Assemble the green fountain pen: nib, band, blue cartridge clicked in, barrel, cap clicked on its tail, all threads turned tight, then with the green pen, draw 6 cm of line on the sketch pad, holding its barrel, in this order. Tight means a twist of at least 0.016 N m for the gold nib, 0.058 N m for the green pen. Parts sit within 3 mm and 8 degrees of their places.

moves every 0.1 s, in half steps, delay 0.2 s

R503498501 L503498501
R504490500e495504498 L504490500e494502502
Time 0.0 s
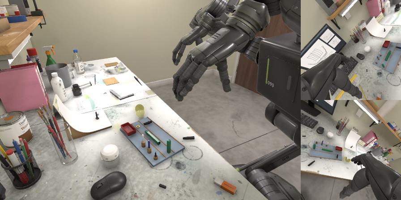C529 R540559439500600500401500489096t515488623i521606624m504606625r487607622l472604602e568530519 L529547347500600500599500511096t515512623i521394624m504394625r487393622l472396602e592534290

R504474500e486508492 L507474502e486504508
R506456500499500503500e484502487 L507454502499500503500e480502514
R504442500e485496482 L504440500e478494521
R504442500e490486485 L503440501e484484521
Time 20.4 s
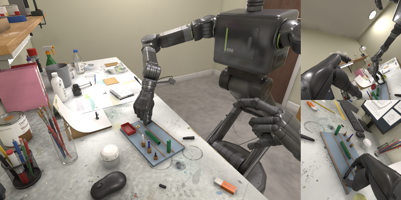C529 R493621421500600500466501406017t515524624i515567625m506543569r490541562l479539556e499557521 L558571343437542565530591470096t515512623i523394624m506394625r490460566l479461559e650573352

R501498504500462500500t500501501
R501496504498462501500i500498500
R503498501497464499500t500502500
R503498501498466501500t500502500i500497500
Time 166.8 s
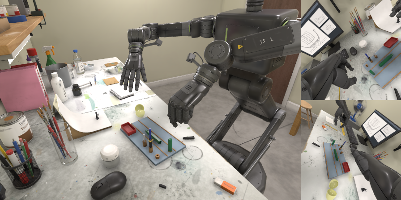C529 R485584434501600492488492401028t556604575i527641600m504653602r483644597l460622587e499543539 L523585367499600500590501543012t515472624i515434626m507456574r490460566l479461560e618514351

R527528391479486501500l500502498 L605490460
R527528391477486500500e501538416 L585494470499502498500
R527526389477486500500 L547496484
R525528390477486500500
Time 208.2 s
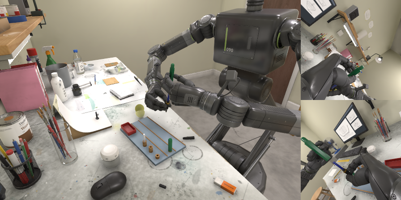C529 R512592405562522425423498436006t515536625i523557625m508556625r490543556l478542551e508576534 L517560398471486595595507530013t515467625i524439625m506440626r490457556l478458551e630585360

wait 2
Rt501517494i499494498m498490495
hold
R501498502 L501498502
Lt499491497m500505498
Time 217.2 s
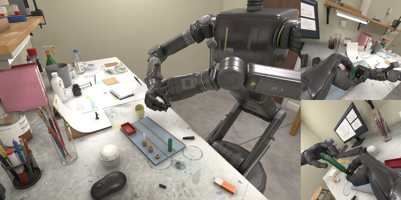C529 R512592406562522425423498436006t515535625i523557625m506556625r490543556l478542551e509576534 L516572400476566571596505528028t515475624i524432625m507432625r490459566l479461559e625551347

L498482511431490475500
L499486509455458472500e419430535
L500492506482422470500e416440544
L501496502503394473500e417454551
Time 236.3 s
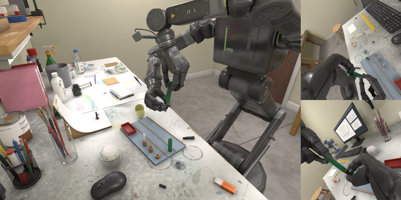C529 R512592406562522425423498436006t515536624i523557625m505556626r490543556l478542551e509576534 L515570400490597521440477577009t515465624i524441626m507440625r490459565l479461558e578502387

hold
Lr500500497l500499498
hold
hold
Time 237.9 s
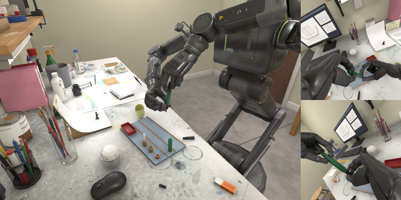C529 R512592406562522425423498436006t515535625i523557625m506556625r490543556l478542551e508576534 L516570400490597521586498552009t515465624i524441626m507440625r490458558l478459553e606501361

L499498498494574517500e521562466
L499498498494572517500e511598466
L499500498492574518500t499493498e501624468
L501500497492576518500e488628481
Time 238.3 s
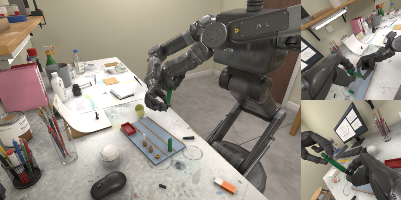C529 R512592406562522425423497436006t515535625i523557625m506556625r490543556l478542551e508576534 L516570400490597521599512494009t515465624i524441626m507440625r490458558l478459553e614509354

L502498499490580519500e471626498
L503500501488592519500e451616516
L501500502487604522500
L500498500488614526500
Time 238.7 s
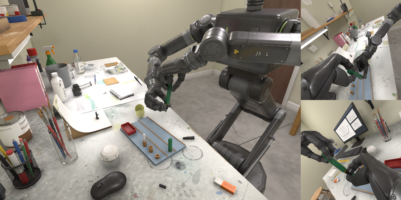C529 R512592405562522425423498436006t515535625i523557625m506556625r490543556l478542551e509576534 L516570399489597521583520447009t515465624i524441626m507440625r490458558l478459553e613532349

L499496503488620526500
L501498504486624526500e392484575
L501496504488614524500
L501496502491574516500
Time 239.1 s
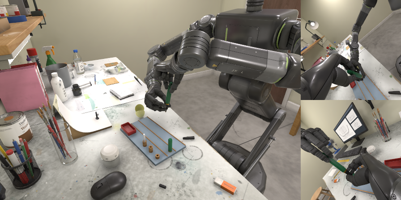C529 R512592406562522425423498436006t515535625i523557625m506556625r490543556l478542551e508576534 L516570399489597521525523406009t515465624i524441626m507440625r490458558l478459553e598544357

Lt500495498i500502499m500503499e470480528
Lt500499500i500501500m500501500
L504498499498500501500t500501500i500499500m500499500
L504498499t500501500i500498500m500498500
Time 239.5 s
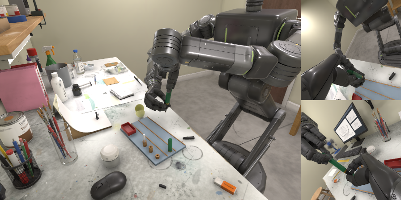C529 R511592406562522425423498436006t515535625i523557625m506556625r490543556l478542551e508576534 L515570400490597522471518406009t515465624i524441626m507440625r490458558l478459553e585540367

Lt500502500i500498500m500498500
Lt500503500i500497500m500497500
Lt500506500i500494500m500494500r500500502l500501501
Lt500506500i500494500m500494500l501501504
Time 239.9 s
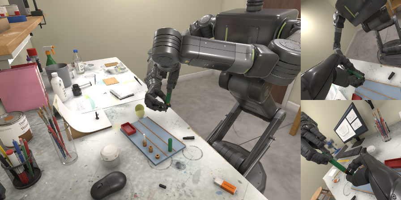C529 R512592406562522425423498436006t515535625i523557625m506556625r490543556l478542551e509576534 L515570400489597522471518406013t515467625i524439626m507438625r490458558l478459553e585539367

Lm500497500
Lr500500502l500500503
Lr500500502l500500502
hold
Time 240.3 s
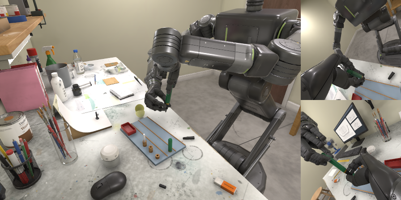C529 R512592406562522425423498436006t515535625i523557625m506556625r490543556l478542551e509576534 L515570400489597521471517406025t515473625i524433626m507432625r490458560l479460556e585539367

L503498501501490497500r500500502
L502498499505452490500r500500502l501500501
L504498499508410482500r500500502
L505498496512384476500r500500502e603516423
L506498500514380475500l500501501
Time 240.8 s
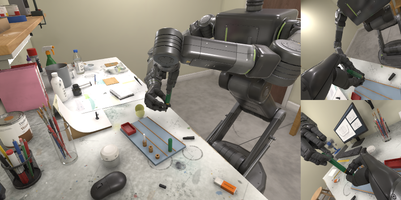C529 R512592406562522425423498436006t515535625i523557625m506556625r490543556l478542551e509576534 L515570400490597521481519404026t515474625i524433626m507433625r490459563l478460558e587540365

L504498500514382475500r500501501e597474444
L503496503513388478500r500501501e583432458
L501494504513402482500e561398475
L503496503511416485500e540392491
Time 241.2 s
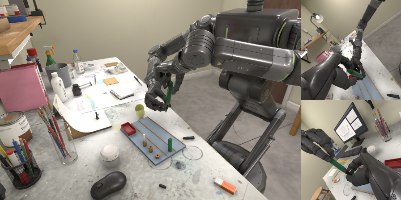C529 R512592405562522425423498436006t515535625i523557625m506556625r490543556l478542551e509576534 L516570399490597520555522420026t515474625i524433626m507433625r490459565l478461559e605541353

L503498501510424486500
L503496501509426484500
L503496503507428485500
L503496503509428484500e484422532
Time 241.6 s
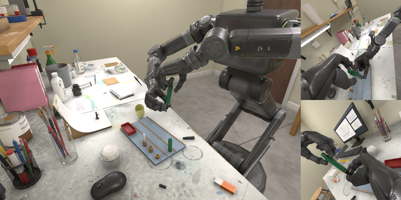C529 R512592406562522425423498436006t515535625i523557625m506556625r490543556l478542551e508576534 L516570400489597521593517466026t515474625i524433626m507433625r490460566l478461560e614522350

L501498502509426484500
L501496502510416481500
L501500502509404479500e451452546
L501496502511392479500
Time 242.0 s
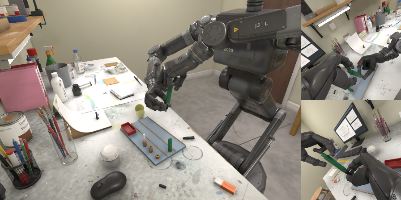C529 R512592406562522425423497436006t515535625i523557625m506556625r490543556l478542551e509576534 L516570400490597521599508513026t515474625i524433626m507433625r490460566l478461560e613507355

L499496503512384476500e425454573
L500496504514380474500
L501498504513378472500
L503498503513378472500e421496579
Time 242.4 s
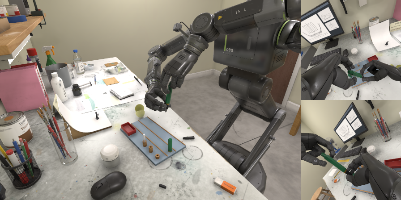C529 R512592406562522425423498436006t515535625i523557625m506556625r490543556l478542551e509576534 L516570400489597521569492572026t515474625i524433626m507433625r490460566l478461560e602499365

L503498503514378474500
L501498502514378474500
L501498502514380474500t500498500i500503500m500502500e436536558
L503500501512416481500t500494500i500506500m500505500
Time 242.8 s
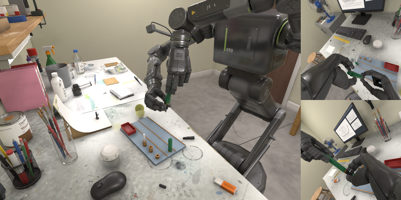C529 R512592406562522425423498436006t515535625i523557625m506556625r490543556l478542551e508576534 L515570400489597521496479598026t515474625i524433626m507433625r490460566l478461560e587497379

L504498500507458491500i500506500m500505500
L504498500501490497500t500495500i500506500m500505500
L504498500500500500500t500495500i500506500m500506500
Lt500495500i500506500m500505500
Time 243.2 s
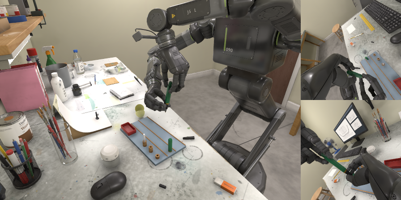C529 R511592406562522425423498436006t515535625i523557625m506556625r490543556l478542551e509576534 L515570400489597521440477577017t515469625i524437626m507437625r490460566l478461560e579502386

Lt500499500i500507500m500501500
Lt500500499i500507499
Lt500494498i499503498m499504498
Lt501490497m499505498r500500498l501499498
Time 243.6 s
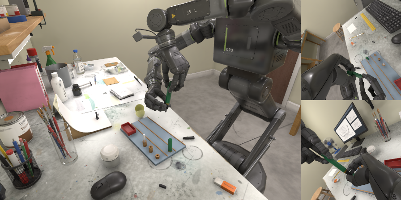C529 R512592406562522425423498436006t515535625i523557625m506556625r490543556l478542551e509576534 L515570400489597521440477577010t515467625i524443626m507441626r490460566l478461560e578502387

Lt501491498i499500499r500500497
Lm500503499l501500497
Li499503500r500500497l500500498
Li499503499l500500498
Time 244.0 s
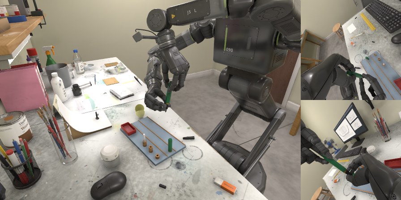C529 R512592406562522425423498436006t515535625i523557625m506556625r490543556l478542551e509576534 L515570400489597521440477577008t515466624i524444625m506441625r490460564l479460558e578502387

hold
Lr500499498l500499498
hold
hold
L502498499495544510500
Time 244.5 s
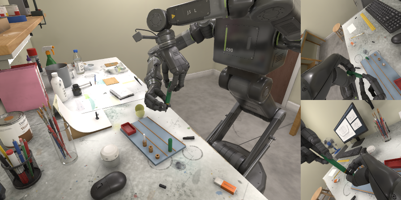C529 R512592406562522425423498436006t515535625i523557625m506556625r490543556l478542551e509576534 L515570400489597521440477577008t515466624i524444625m506441626r490459560l478460554e578502387

L504498499490588519500e542468465
L506496498486618526500
L506496500486620526500m500504498
L504498500486622526500t500492498i499504499m500505498e574488429
